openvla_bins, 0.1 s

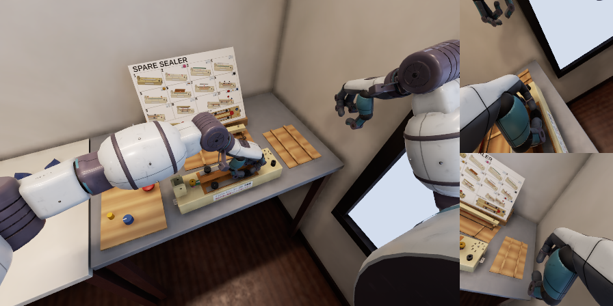R 351 -101 646, 1 66 75, -17 -74 65, 10, tips 24 37 133, 26 80 136, 9 55 92. L 59 70 746, 0 66 75, -91 30 -27, 9, tips 25 -36 133, 27 -77 135, 9 -56 78. Base. Head -24 48. Camera 1497, 0 -66 -75

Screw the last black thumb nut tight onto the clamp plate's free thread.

128 128 128 128 128 128 22 128 128 128 128 128 128 128 128 128 128 128 128 128 128 128 0 128 128 128 128 128 128 128 128 128 128 128 128 128 128
